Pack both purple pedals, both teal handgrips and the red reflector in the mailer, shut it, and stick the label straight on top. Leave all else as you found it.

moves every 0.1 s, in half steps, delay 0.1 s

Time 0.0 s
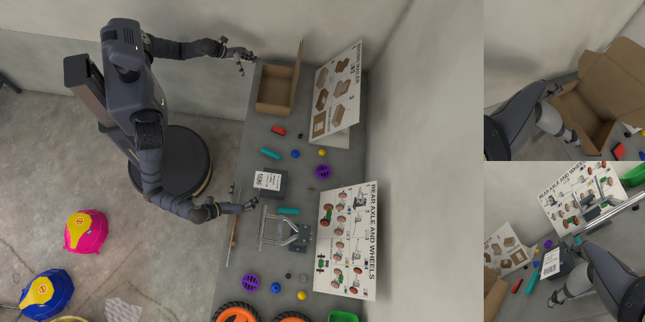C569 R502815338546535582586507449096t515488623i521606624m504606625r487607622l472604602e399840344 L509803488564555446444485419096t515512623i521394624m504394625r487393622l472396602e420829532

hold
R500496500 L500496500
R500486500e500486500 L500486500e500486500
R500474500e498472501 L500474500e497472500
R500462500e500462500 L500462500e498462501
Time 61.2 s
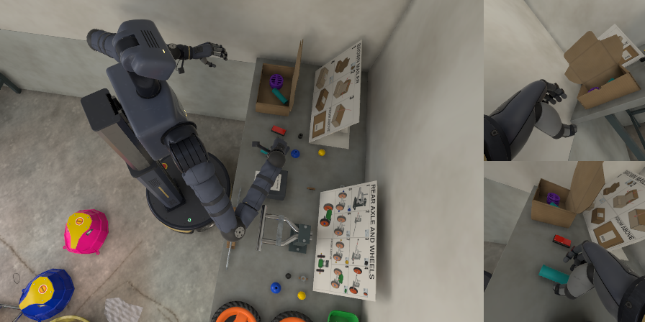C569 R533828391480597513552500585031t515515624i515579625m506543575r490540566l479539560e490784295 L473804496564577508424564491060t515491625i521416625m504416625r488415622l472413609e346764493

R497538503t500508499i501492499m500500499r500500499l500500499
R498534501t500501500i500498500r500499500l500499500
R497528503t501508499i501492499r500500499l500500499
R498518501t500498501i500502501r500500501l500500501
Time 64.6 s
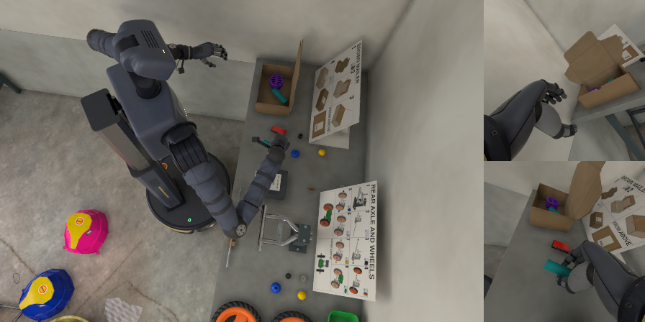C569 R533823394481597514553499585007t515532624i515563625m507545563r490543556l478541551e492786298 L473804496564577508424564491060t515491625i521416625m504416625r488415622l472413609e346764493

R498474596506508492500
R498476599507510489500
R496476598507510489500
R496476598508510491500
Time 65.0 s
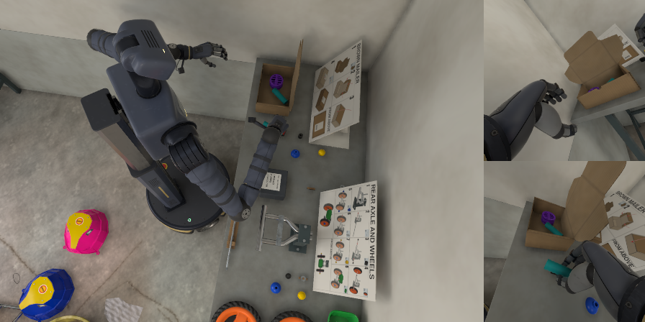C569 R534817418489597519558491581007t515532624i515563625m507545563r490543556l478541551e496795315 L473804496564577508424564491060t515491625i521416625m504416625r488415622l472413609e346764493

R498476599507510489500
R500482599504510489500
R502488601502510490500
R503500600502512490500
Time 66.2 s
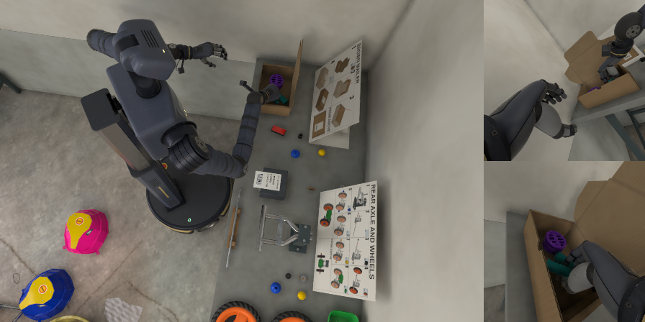C569 R534833466507597523574479564007t515532624i515563625m507545563r490543556l478541551e494801361 L473804496564577508424564491060t515491625i521416625m504416625r488415622l472413609e346764493

R500522497
R499510498
hold
R500500500
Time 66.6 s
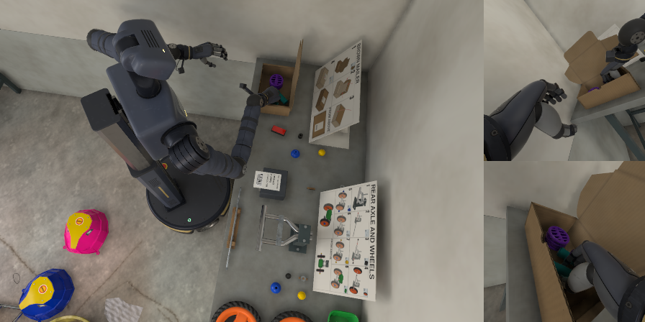C569 R534837466508597523574479564007t515532624i515563625m507545563r490543556l478541551e492802360 L473804496564577508424564491060t515491625i521416625m504416625r488415622l472413609e346764493

hold
hold
Rt501507498i501493498
Rt501500500i500499500
Rt500498500i500502500
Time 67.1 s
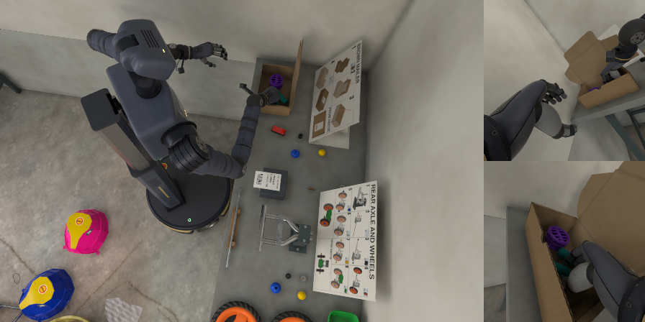C569 R534837466507597523574479564007t515532624i515563625m507545563r490543556l478541551e492802360 L473804496564577508424564491060t515491625i521416625m504416625r488415622l472413609e346764493

R502498499t500498500i500503500
R502498499501500502500t499497500i500503500
R500496500t500492500i500508500m500499503r500499502l500499502
R500486500500500500500t500490500i500509500m500499506r500496503l500499504
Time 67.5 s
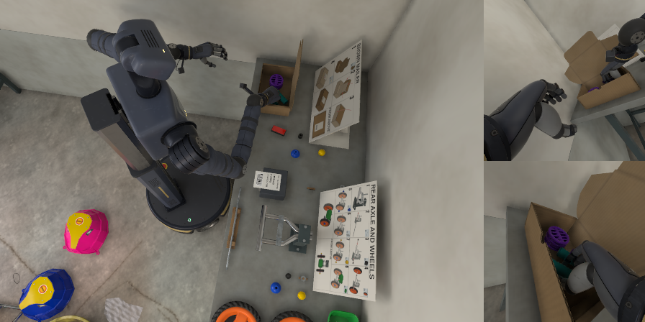C569 R534837466507597524574479564013t515528624i515567625m507545563r490543556l478541551e492802360 L473804496564577508424564491060t515491625i521416625m504416625r488415622l472413609e346764493

R500470500499500498500r500499505l500499503
R500448497496500498500m499500506r500499503l501499505
R501430492493498495500m499500506r500501505l501499504
R503420479487494488500l501499504
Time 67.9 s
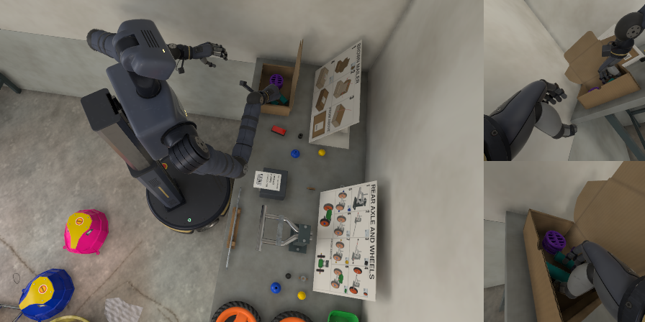C569 R534830465508597522574479564026t515519624i515575625m507544569r490541560l478540555e494801361 L473804496564577508424564491060t515491625i521416625m504416625r488415622l472413609e346764493

R506420464479490481500l500500502
R508440441472486476500r500500502e546476474
R508464423467484473500
R506490411465484472500
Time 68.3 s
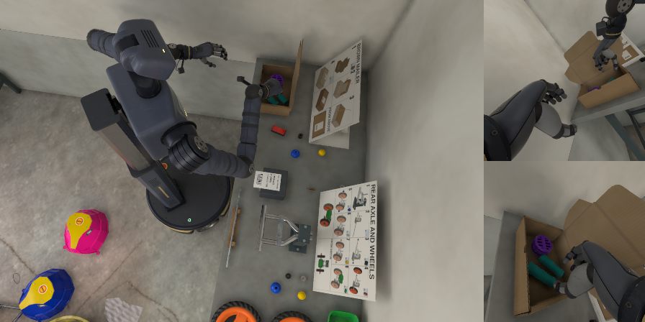C569 R536814457520598509566480572027t515518624i515576625m506544574r490541564l478539559e501797358 L473804496564577508424564491060t515491625i521416625m504416625r488415622l472413609e346764493

R503512408467484473500r500499501
R504530410467484473500
R507542415465486474500
R508552433465484477500
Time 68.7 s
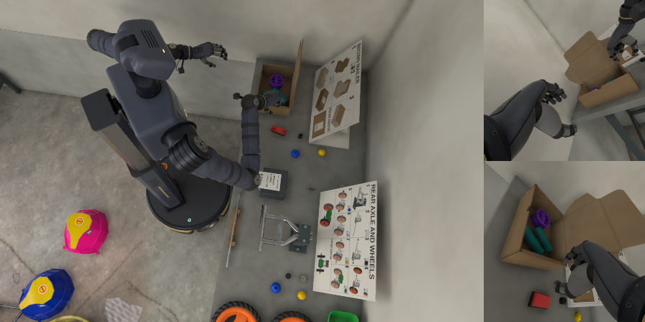C569 R538815436540591489553486584027t515518624i515576625m506544574r490540566l478539559e506795343 L473804496564576508424564491060t515491625i521416625m504416625r488415622l472413609e346764493

R510558450468484480500
R509552471478490487500e503494479
R507536486489496493500
R505516496
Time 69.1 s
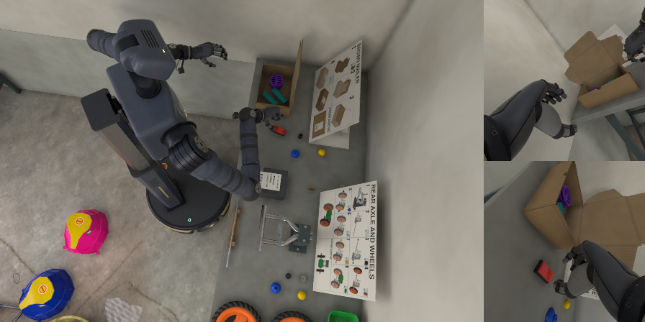C569 R540826424555580475543499590027t515518624i515576625m506544574r490540566l478539559e507794334 L473804496564577508424564491060t515491625i521416625m504416625r488415622l472413609e346764493

R502506499
hold
hold
R504518499t500498500i500502500
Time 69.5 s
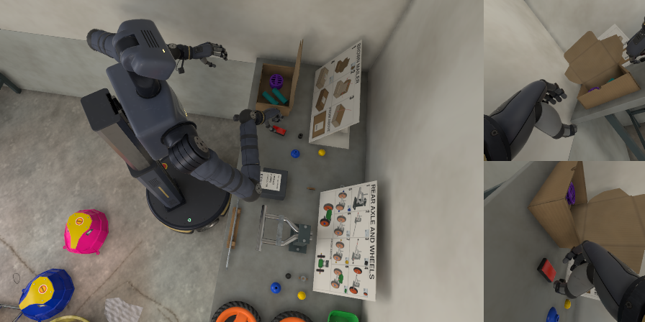C569 R541829424556579474543500590027t515518624i515576625m506544574r490540566l478539559e507794334 L473804496564577508424564491060t515491625i521416625m504416625r488415622l472413609e346764493

R507534496
R509540495
R507536496
R506530498
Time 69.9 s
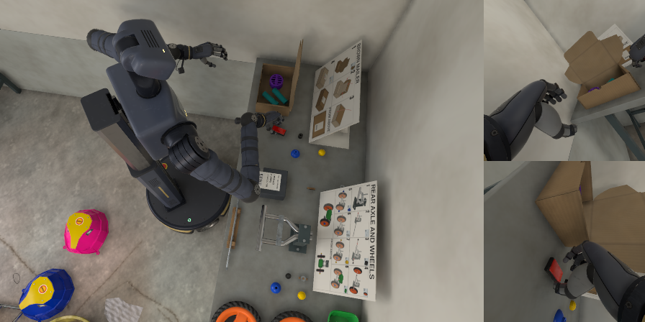C569 R542836423556579474543500590029t515517624i515577625m506544574r490540566l478539559e505794333 L473804496564577508424564491060t515491625i521416625m504416625r488415622l472413609e346764493

R504522499
R502512499
hold
R502502499
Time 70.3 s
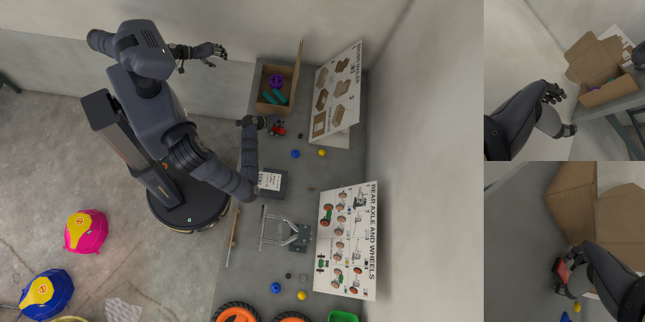C569 R543839423556579474543500590029t514516624i515577625m506544574r490540566l478539559e504795333 L473804496564577508424564491060t515491625i521416625m504416625r488415622l472413609e346764493

Rt501499501
Rt501504501i500497501
Rt501512500i500489500
Ri500488500
Rt501512500i501486500
Rt501503499i501496499
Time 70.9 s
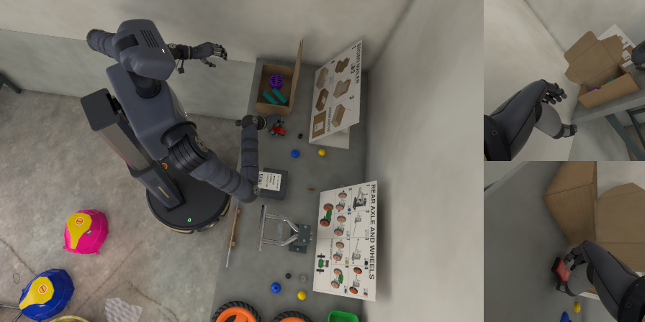C569 R543839423556579474543500590021t514522625i515573626m506544574r490540566l478539559e504795333 L473804496564576508424564491060t515491625i521416625m504416625r488415622l472413609e346764493

Rt502509498i502490497m500500498r500500498l501500498
Rt502515495i502484494m500500497r500500497
Rt502517495i502483495r500500497l501500497
Rt502518495i502483495m500500497r500500497
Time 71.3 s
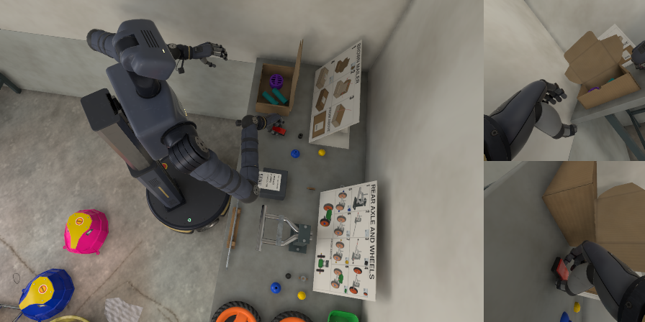C569 R543839423556579474543500590017t514525624i515569625m506544572r490540564l479539558e504795333 L473804496564577508424564491060t515491625i521416625m504416625r488415622l472413609e346764493

Rm500500497r500500497l500500498
Rt503517496m500500497r500500497l500500498
Rm500500497r500500497l500501498
hold
R499494498m500500497r500501497l500501498
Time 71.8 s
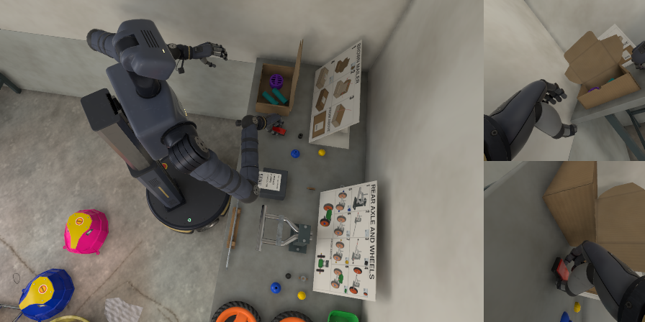C569 R543839423556579474543500590016t514525624i515568625m506544567r490540560l479540554e504795333 L473804496564577508424564491060t515491625i521416625m504416625r488415622l472413609e346764493

R497486500
R495472504t501515497i502486497m500500497l500501498
R491460505t500510498i501491499m500501498r499501499
R490458506t500508499i501493499
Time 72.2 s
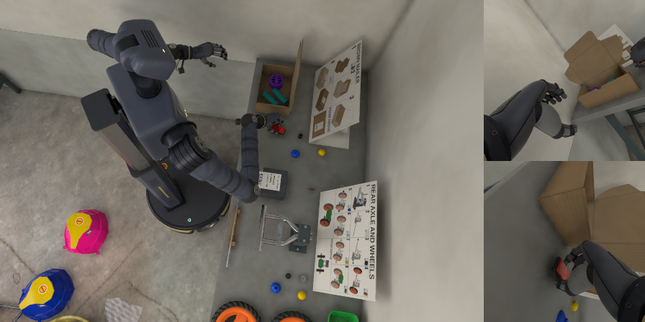C569 R543836423556579474543500590016t515525624i515568625m506544564r490541557l478541552e505795333 L473804496564577508424564491060t515491625i521416625m504416625r488415622l472413609e346764493

R491462505r499502499e514492504
R494478502
Rr500501500
R500500500
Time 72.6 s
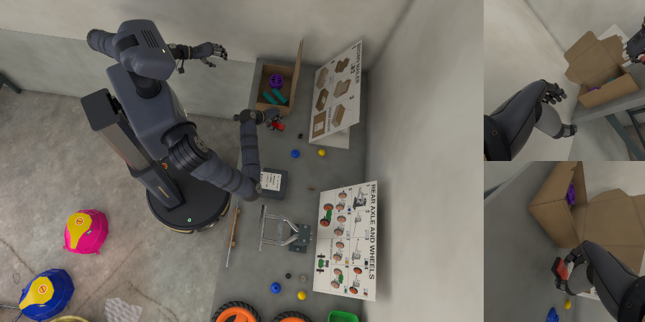C569 R541829424556579474543500590018t515524625i514569626m506545563r490543556l478541551e507794334 L473804496564577508424564491060t515491625i521416625m504416625r488415622l472413609e346764493

hold
R500496500500498500500
R497484503
R493466511501494502500
R494446534501478502500
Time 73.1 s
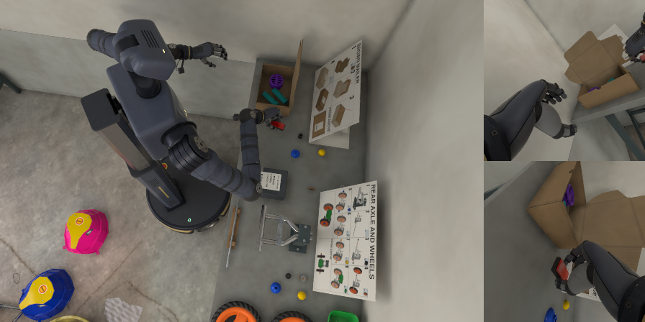C569 R540826424556579475541500591018t515524625i514569626m506545563r490543556l478541551e507793334 L473804496564577508424564491060t515491625i521416625m504416625r488415622l472413609e346764493

R500436555501462502500
R504448578503456503500t500509498i502491498
R505468593501454504500t500511497i502489497
R507486601498454504500t500513497i502488497
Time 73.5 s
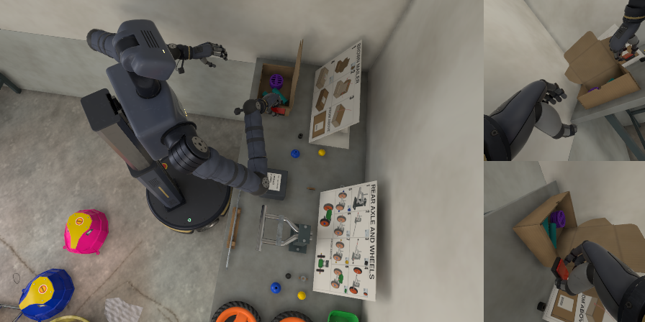C569 R540815436559580489519499598018t514524625i515569626m506545563r490543557l478541551e514788339 L473804496564577508424564491060t515491625i521416625m504416625r488415622l472413609e346764493

R508500606497456503500t501514496i502486496r500501499
R507508607498458501500t502516496i502485496
R507512604501458502500t502518495i502483495
R507514604503458500500
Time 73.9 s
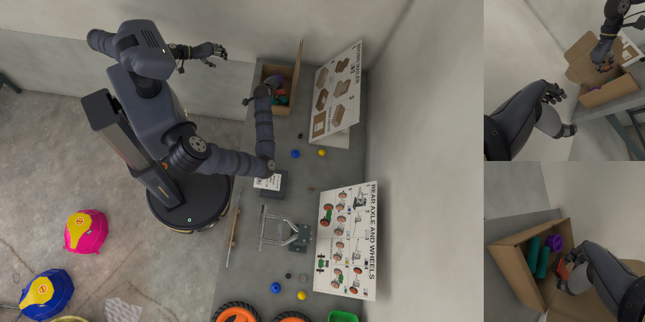C569 R542815463558581509482502598017t514525624i515568625m506545563r490543556l478541551e520782354 L473804496564577508424564491060t515491625i521416625m504416625r488415622l472413609e346764493

R507516601503458497500
R507528591505464496500
R505540574506470498500
R502546546504482499500
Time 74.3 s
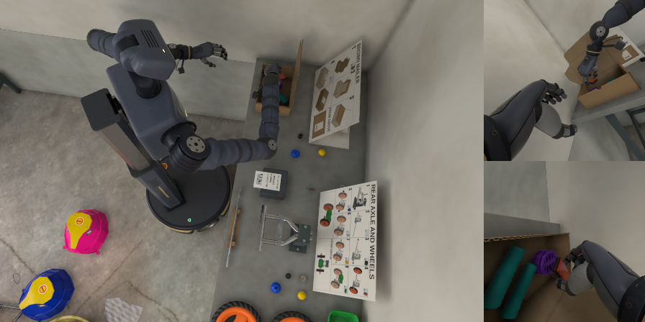C569 R543819482555580525457501590017t514525624i515568625m506545563r490543556l478541551e522774371 L473804496564577508424564491060t515491625i521416625m504416625r488415622l472413609e346764493

R501542520502492499500
R500534506
R500522500t502512497i502488497
Rt501507499i501493499
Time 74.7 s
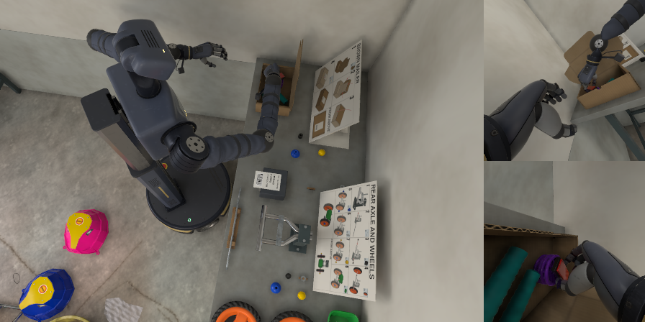C569 R544828489553579531449500586017t514525624i515568625m506545563r490543556l478541551e519774378 L473804496564577508424564491060t515491625i521416625m504416625r488415622l472413609e346764493

hold
hold
R500502500t501508498
hold
Rt501506499i501494499r500500501 L503500500t500497500i500504500m500504500r500504500l500504500
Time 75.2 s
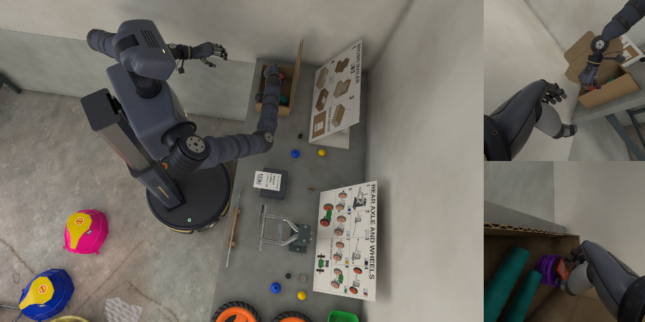C569 R544828489553579531449500586018t514524624i515569626m506545563r490543556l478541551e518775378 L473804496564577508424564491060t515491625i521416625m504416625r488415622l472413609e346764493

R500500500t500502500i500498500r500499500 L514496498503496497500t500489500i500512500m500512500r500512500l500511500
Rt500499500i500501500r500500499 L530490498507488496500t500489500i500511500l500511500
Rt500498500i500502500r500500499 L558484500513476494500t500495500i500505500m500505500r500505500l500503500
Rt500497500i500504500 L582480501519466492500t500497500i500502500m500502500r500503500l500502500
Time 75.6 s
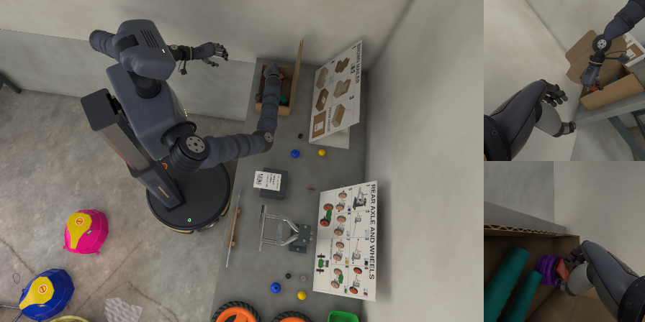C569 R544828489553579531449500586019t514523624i515570626m506545563r490543556l478541551e518775378 L476803496565575513426566489042t515483625i521426625m504425625r488424622l472423610e349767495

R501498502500500503500t500496500i500504500 L596476502520462493500i500502500m500502500
R500496500t500494500i500508500m500499505r500499502l500500503 L601474501517462499500t501490498i500506499m500504499
R502482499500500500500m500498507r500498506l500499503 L602470503511468509500t500497499i500502500m500501500
R500466497500500497500t501497500i501503500m500499508r500499505l501497504 L603466504506476519500t500501500i500499500
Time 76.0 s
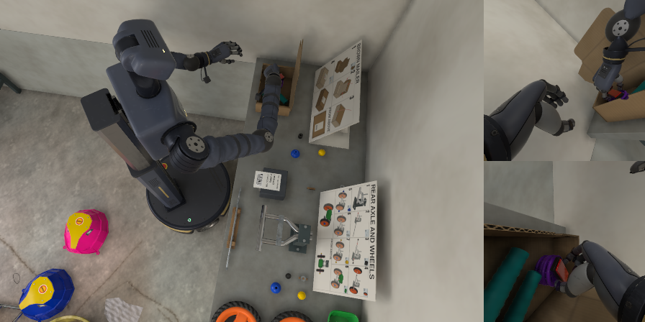C569 R544828489552580531449500586024t514520624i515574626m506545563r490543556l478541551e518774378 L493798498562569537432571480037t515480625i521428625m504428625r488427622l472424610e372789493

R500446487500498500500m500500506r500497504l501498505e525478476 L601462508499484524500t499504501
R497432471501496504500i500499500m500501504r500498503l500500503 L598458511495490528500i500498500m500499500
R496426446501496510500r500499503l500500503 L597454512491496529500
R495428426499494514500r500500502 L595450513486500527500
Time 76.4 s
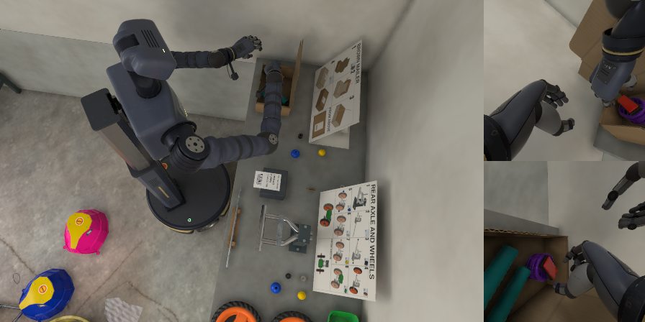C569 R543817486551580532448499585030t515516624i515578626m506543573r490539562l479539557e523771373 L518790500541578548425558469036t515479625i521428625m504428625r488427622l472425610e408796493

R497430416499492517500m500500501r500500502 L592448516485506526500e629446516
R498432415500492518500r500501502l500500501 L592448519484510524500e616432517
R501432415500490518500 L593450523478516524500
R504432415498490520500 L593454523475522524500
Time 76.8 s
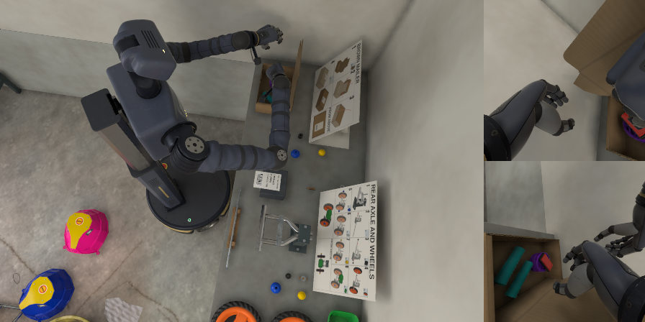C569 R542804471542584534445494583030t515516624i515578626m506544574r490539565l479539559e530766355 L535782502526588539414540467036t515479625i521428625m504428625r488427622l472425610e437785496

R507432418498490523500 L586470518474534525500
R509434421499488524500 L580490514472544526500
R516442423498488525500 L566508510475546524500
R522448427498486528500 L551522504479544518500
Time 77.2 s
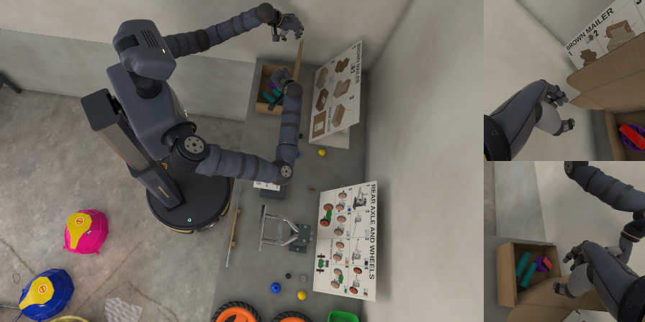C569 R543787451524590537440484578030t515516624i515578626m506544574r490540566l478539560e533760340 L557774505510598515402512486036t515479625i521428625m504428625r488427622l472425610e458767496

R537462432499482535500 L540530500482536513500
R562482440498478544500 L533528498488524508500
R566500460499480543500 L523520499495512504500
R548512491501486528500 L510510502498504501500
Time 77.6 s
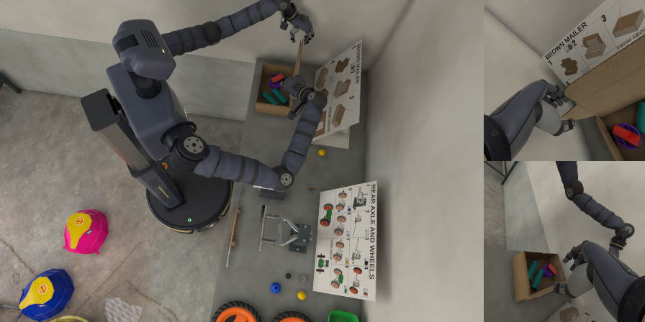C569 R550779435496593537436469570030t515516624i515578626m506544574r490540566l478539560e534758336 L566779504500600500401500513036t515479625i521428625m504428625r488427622l472425610e469752491

R525514508500492516500
R508506506
hold
hold
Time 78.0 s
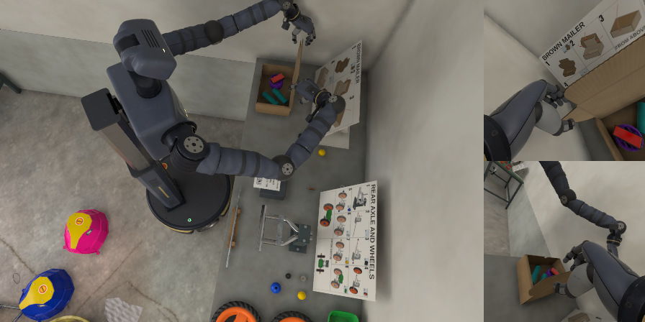C569 R556781435479591537436459565030t515516624i515578626m506544574r490540566l478539560e534758344 L567781504499600499401500515036t515479625i521428625m504428625r488427622l472425610e470751490

hold
hold
hold
L498500501
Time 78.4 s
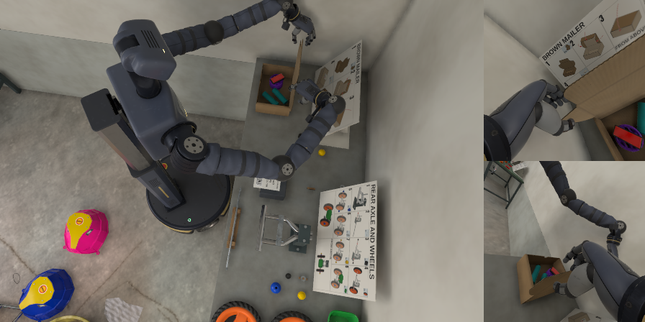C569 R556781434480591537436459566030t515516624i515578626m506544574r490540566l478539560e534757344 L567780504500600500401500515036t515479625i521428625m504428625r488427622l472425610e470751490

hold
R500500500
hold
hold
R498514501t500505500i500494500 L498520501t500494500i500504500m500505500r500505500l500504500
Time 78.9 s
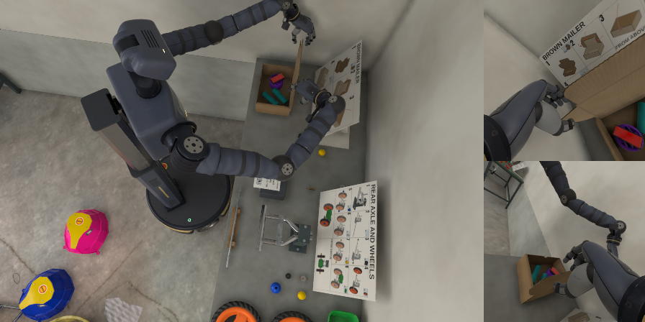C569 R556781435480591537436459566030t515516624i515578626m506544574r490540566l478539560e534757344 L567781504500600499401500515036t515479625i521428625m504428625r488427622l472425610e470751490

R497528500500502500500 L498538501
R497536500t500505500i500494500e496510493 L498546501t500494500i500504500m500505500r500505500l500504500
R498534501500502500500t500504500i500496500 L500540500t500495500i500504500m500505500r500505500l500505500
R498526501t500501500 L500528500t500495500i500504500m500505500r500505500l500505500
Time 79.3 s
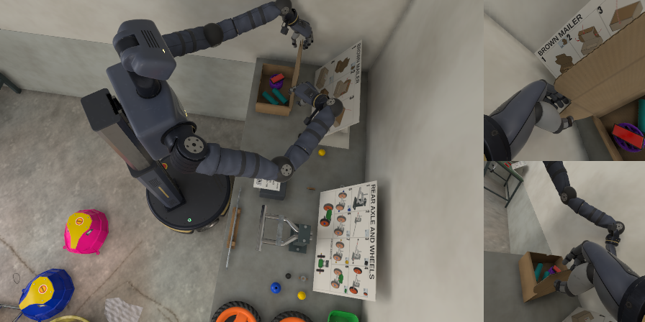C569 R556787435480591537437459566023t515521624i515572626m506544574r490540566l478539560e534759344 L567787505500600499401500515027t515473625i521432625m504432625r488432622l472428610e469754490

R497518500500502500500t500505499i501493499m500500499r500500499l501500499 L500516500t500495500i500504500m500505500r500505500l500505500
R497508500500512500500t500502500i500499500m500500501r499500500l501500500 L499506498t500495500i500504500m500505500r500505500l500506500
R497502500500524500500m500500501r499500500 Lt500495500i500504500m500505500r500505500l500506500
R497500497500528500500m500500501r500500501 Lt500495500i500505500m500505500r500505500l500506500
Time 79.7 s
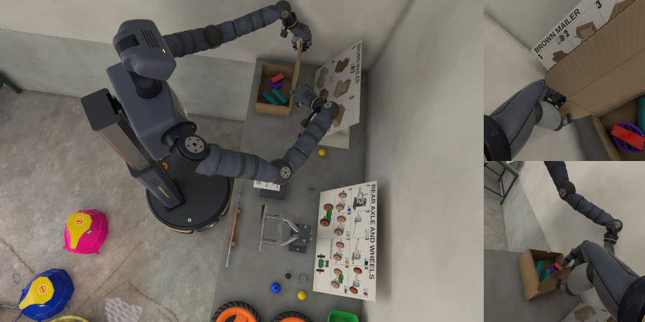C569 R555791435482591538442460571016t515525624i516568625m506543574r490540566l479539559e533762342 L567792504500600499401500515014t515467625i521437625m504439625r488439622l472436610e469756489

R497500497502526499500 Lt500495500i500505500m500505500r500505500l500506500
R497500500502524499500 Lt500495500i500505500m500505500r500506500l500506500
R497500500500524500500 Lt500495500i500505500m500506500r500506500l501506500
R497498500500522500500 Lt500495500i500505500m500505500
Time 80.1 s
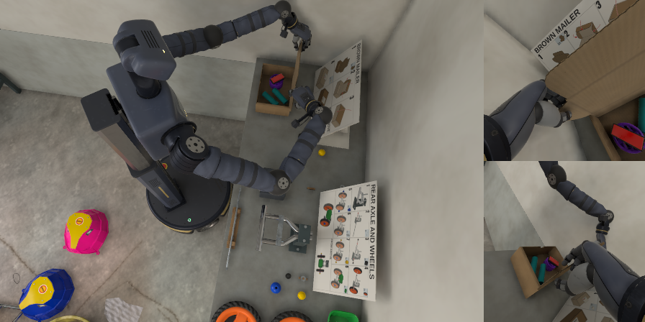C569 R555791435490591541455460580018t515524624i515569626m506543575r490540566l479539560e531764333 L567792504500600499401500515004t515462625i521442625m504444626r487444622l472443610e469756489

R497500500500522500500 L498500501t500499499i500505500m500500499r500500499
R499500498500522500500 Lt500495498i500501499m500502498r500502499l500504499
R499500498500522500500 L500502500500498500500t501490496i500503498m500504498
R494500502500524500500e497488471 L498500501498488501500t501485495i499504497m500505498
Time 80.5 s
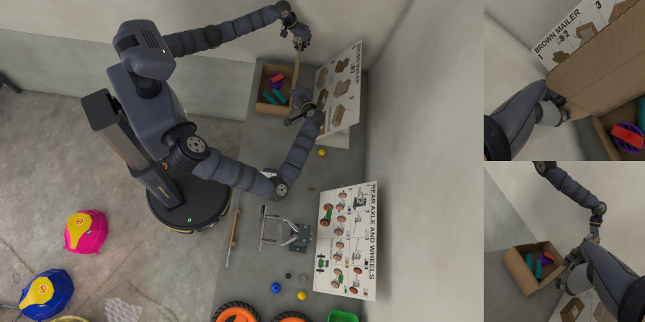C569 R555791435497591541469460586018t515524624i515569626m506543575r490540566l479539560e529764327 L567791504500600499401500515000t515462625i521446626m504446625r487447622l473447609e469756489

R490502503500528500500 L496500501497476505500t501484495i499506498r501502499l500501500
R484500503500536500500 L494500502495466510500r501503499
R481500506500542500500 L493500501493460511500
R481500508502544499500 L492500499492456509500i500504498
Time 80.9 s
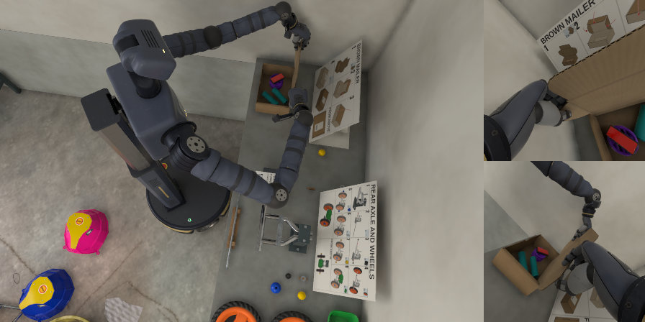C569 R554791435506591541490460591018t514524624i515569626m506543575r490540566l479539560e528761320 L566792505496600497400496499000t515460625i520447625m504447625r488447622l472450609e468757489

R479500510502542499500 L492502499489456509500
R479500513500544500500 L492502499489456509500
R485500516500550500500t503502500 L492500499488452508500
R486500517502552499500t504503500 L489502499487450506500
